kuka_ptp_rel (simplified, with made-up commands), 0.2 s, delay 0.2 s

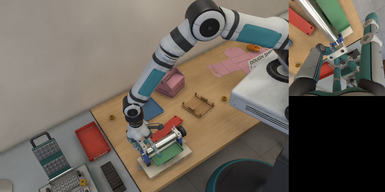R joints -52 58 86 1 36 -26, 422 468 932, -1 0 -100, 22 98 0, 18, tips 0 -17 146, 100 -33 140, 10 14 146, -10 14 146, -89 -29 145. Torso joints 866. Base. Camera -137 824 1846, 58 -44 -69, -69 -71 -13

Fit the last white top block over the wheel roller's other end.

PTP_REL {A1 0.02, A2 0.50, A3 -0.36, A4 0.00, A5 -0.14, A6 -0.02}
GRIP(2.6)
